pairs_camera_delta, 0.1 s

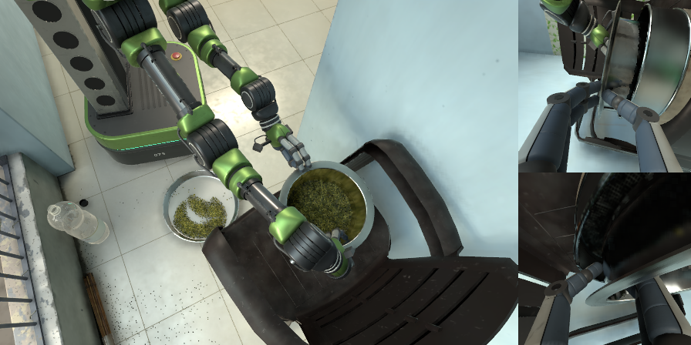R 221 187 811, 40 -10 91, -48 -87 12, 2, tips 0 -11 144, 12 8 146, -12 8 146. L 118 -15 830, 55 76 -34, -3 42 91, 0, tips 0 5 143, 12 -12 147, -12 -13 147. Camera 1290, 4 -41 -91

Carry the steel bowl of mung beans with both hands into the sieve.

R: position x=+0 y=-3 z=-4 rotation rx=+0.1 ry=-0.3 rz=+0.1 grip=+6 thumb thumb_x=+0 thumb_y=-5 thumb_z=+0 index index_x=+0 index_y=+6 index_z=+0 middle middle_x=+0 middle_y=+5 middle_z=+0 | L: position x=+0 y=+0 z=+0 rotation rx=-0.1 ry=+0.0 rz=-0.1 grip=+7 thumb thumb_x=+0 thumb_y=+7 thumb_z=+0 index index_x=+0 index_y=-4 index_z=-1 middle middle_x=+0 middle_y=-4 middle_z=-1
